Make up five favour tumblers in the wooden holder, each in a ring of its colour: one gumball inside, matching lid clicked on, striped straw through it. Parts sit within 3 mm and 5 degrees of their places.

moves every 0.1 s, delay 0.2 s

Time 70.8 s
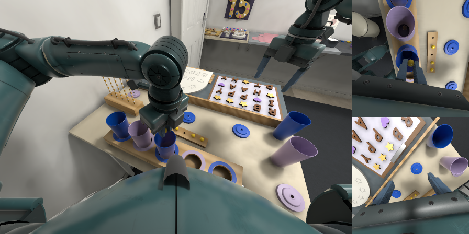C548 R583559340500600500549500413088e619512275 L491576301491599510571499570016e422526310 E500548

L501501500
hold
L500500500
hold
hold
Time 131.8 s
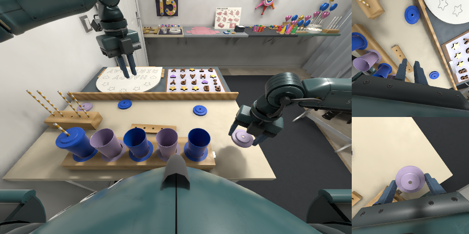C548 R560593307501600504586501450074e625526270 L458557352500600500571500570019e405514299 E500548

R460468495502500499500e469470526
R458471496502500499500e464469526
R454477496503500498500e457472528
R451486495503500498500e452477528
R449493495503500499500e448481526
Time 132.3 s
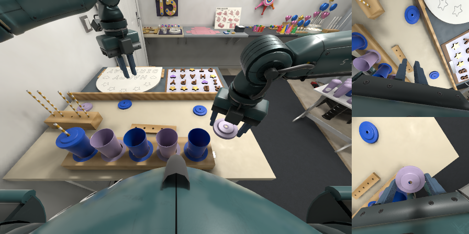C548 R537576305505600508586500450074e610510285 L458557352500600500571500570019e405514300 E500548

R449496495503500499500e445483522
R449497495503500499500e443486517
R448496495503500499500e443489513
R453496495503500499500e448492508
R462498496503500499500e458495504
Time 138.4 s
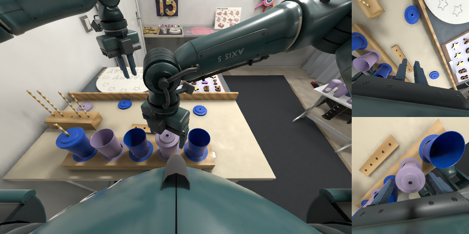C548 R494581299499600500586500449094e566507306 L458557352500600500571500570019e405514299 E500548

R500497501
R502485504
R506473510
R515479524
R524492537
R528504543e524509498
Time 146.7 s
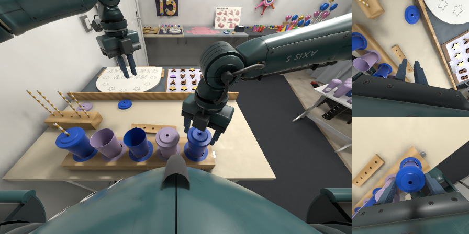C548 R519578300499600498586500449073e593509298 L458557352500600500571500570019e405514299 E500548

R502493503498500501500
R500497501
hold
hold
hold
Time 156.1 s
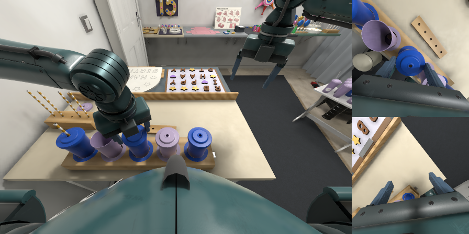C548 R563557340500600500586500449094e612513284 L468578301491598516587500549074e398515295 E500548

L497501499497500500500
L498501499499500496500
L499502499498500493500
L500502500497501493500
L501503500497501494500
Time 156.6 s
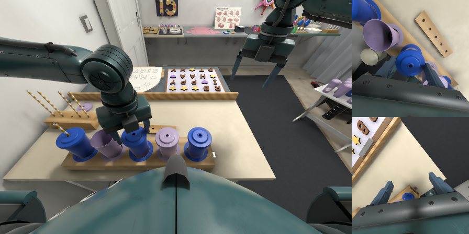C548 R563557340500600500586500449094e612513284 L467579301491600504586506550074e397518296 E500548

L501508500498500496500
L501512499
L501512499
L500510499
L500504499
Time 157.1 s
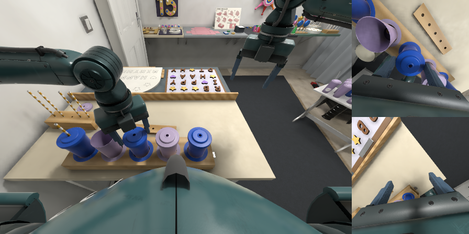C548 R563557340500600500586501449094e612513284 L468581301500600501587499549074e392522293 E500548

L499498500
L499492501498500499500
L498486503497500499500e497493495
L498485504496500498500
L498487504496500498500
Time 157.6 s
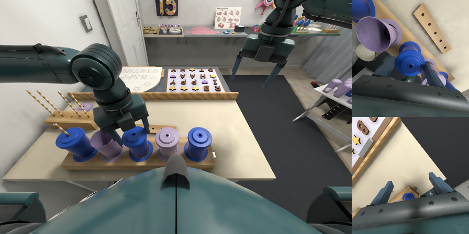C548 R563557340500600500586500449094e612513284 L468579300501600499587500549074e392521292 E500548

L499492502
hold
L500500500
hold
hold
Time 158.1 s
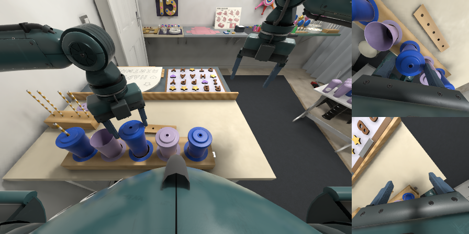C548 R563557340500600500586500449094e612512284 L467573302503600494587500549074e391519291 E500548

hold
hold
L501505497503500501500
L502511494506500501500
L502516495505500501500
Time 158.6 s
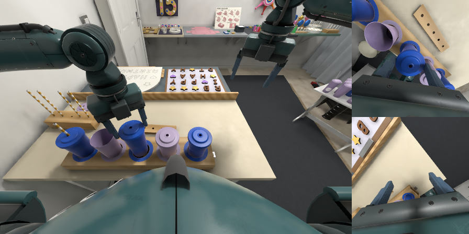C548 R563557340500600500586500449094e612512284 L467574302503600494587500549074e391519291 E500548

L501516498
L500510500
hold
L500501500
hold
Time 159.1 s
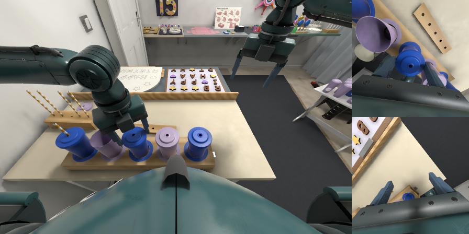C548 R563557340500600500586500449094e612512284 L467580300502600500587498549074e392521292 E500548

L500501500500500500520
hold
hold
hold
hold
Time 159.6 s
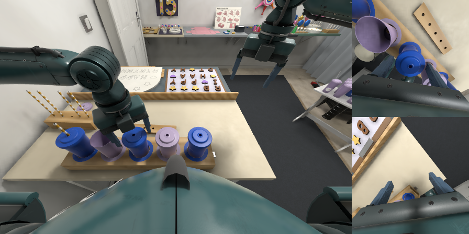C548 R563557340500600500586500449094e612512284 L467581300501600501587499549089e392521292 E500548

hold
L500497500
L498485503
L494473509
L485479523500498500500
L476491537500497500500
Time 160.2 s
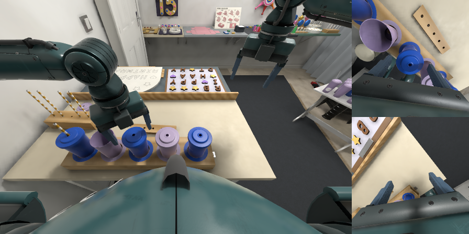C548 R563557340500600500586500449094e612512284 L467576301501600501587498549094e391520291 E500548

L470501543500497500500e488505489
L468505544500497500500e490506491
L468506543500496501500
L467508542501496501500
L466508541501497500500
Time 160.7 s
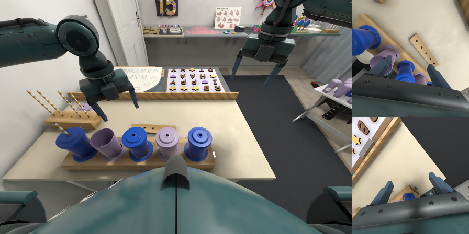C548 R563557340500600500586500449094e612512284 L452573322502600500584498554094e386521286 E500548

L465507540500497500500
L464507539500496501500
L463507539501496501500
L462508537501497501500e504502505
L462508536501497501500e506501507
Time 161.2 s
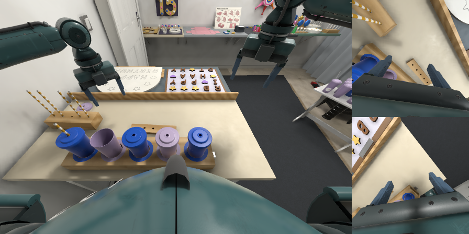C548 R563557340500600500586500449094e612513284 L433577344501600500580499560094e384526286 E500548

L461507535501496501500e507503508
L459509533500496501500e509506510
L457513529500497500500e510507512
L455516524501497500500e508508510
L453518515501497501500e504508505
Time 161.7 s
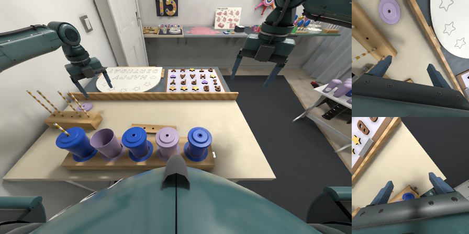C548 R563557340500600500586500449094e612513284 L411582363501600499576500565094e388528290 E500548

L452519507501497501500
L451520502501497501500
L453521500500497501500
L466524499
L481524499
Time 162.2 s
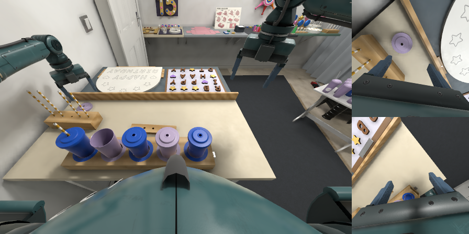C548 R563557340500600500586500449094e612513284 L385592368501600500572500569094e390533293 E500548

L491515499
hold
hold
hold
hold
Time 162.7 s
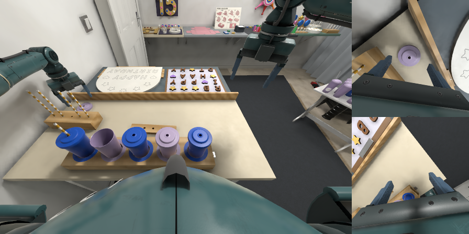C548 R563557340500600500586500449094e612513284 L377600367500600500572500570094e391539294 E500548

L499515499
L498528497501499500500
L499529498
L500521499
L501512500
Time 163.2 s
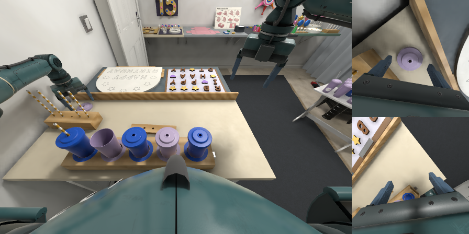C548 R563557340500600500586500449094e612512284 L376608367500600500571500571094e390541293 E500548

hold
hold
hold
hold
L500500500500500500474
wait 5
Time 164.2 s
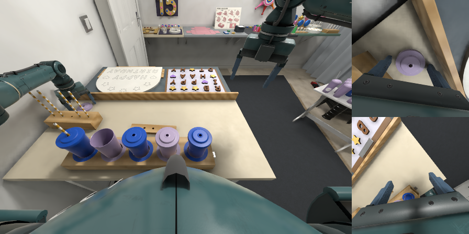C548 R563557340500600500586500449094e612513284 L376612367500600500571500570094e391544294 E500548

hold
hold
L500491500
L500476500e497484500
L501461499e494479496
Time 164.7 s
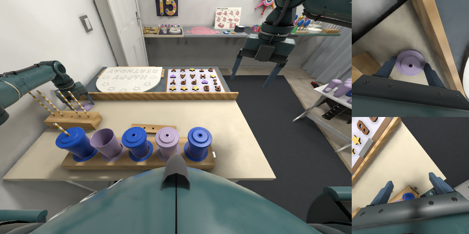C548 R563557340500600500586500449094e612513284 L376612367500600501571500570074e391544294 E500548

L502452497e493478494
L504448496
L506447494
L511450490500500501500
L515452485
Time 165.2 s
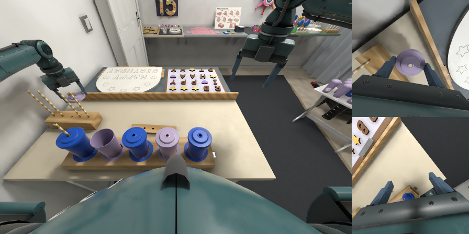C548 R563557340500600500586500449094e612513284 L377591366500600501571500571074e388534291 E500548

L519455480501500501500e487481480
L522460477501500501500e487484478
L527470472501500501500e486491477
L533484467501501501500e485497476
L536494464502500502500
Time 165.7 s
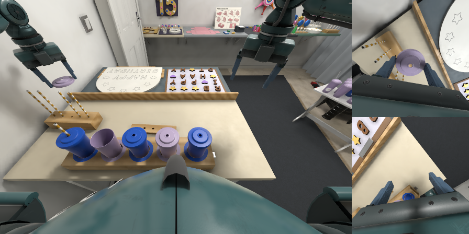C548 R563557340500600500586500449094e612513284 L386565357497600503571500571074e381524281 E500548

L538499463502500502500
L538501463501500501500
L538503463501500501500
L537506463501500502500
L537508462501500502500
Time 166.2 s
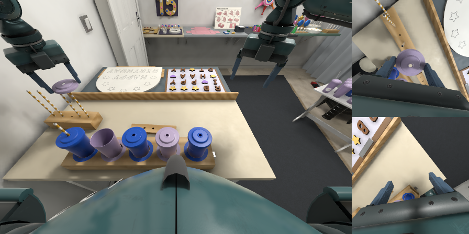C548 R563557340499600500586500449094e612513284 L405560337493600507571500570074e374524269 E500548

L538510463502500501500e498499495
L538511463502500501500e501495499
L537511463501500501500
L537513464501500501500
L534513468501500501500
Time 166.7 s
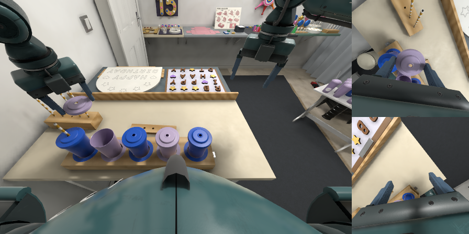C548 R563557340500600500586500449094e612513284 L425564317489599512571500570074e372524266 E500548

L528512473500501501500
L519508482
L508504492500500500500
hold
hold
